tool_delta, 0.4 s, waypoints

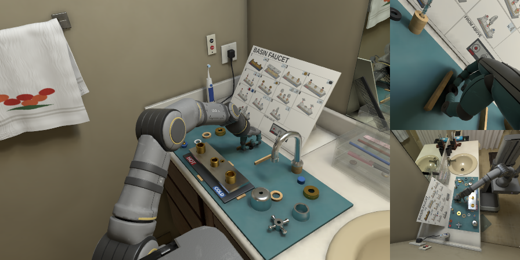R 133 621 808, 0 100 0, 88 0 48, 8, tips 15 24 90, 15 52 92, 5 37 60. Base. Camera 630, -6 54 84, 99 11 0

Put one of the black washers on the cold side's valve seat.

R461445461500500491498t500501499i500498499m500500499 B500500500
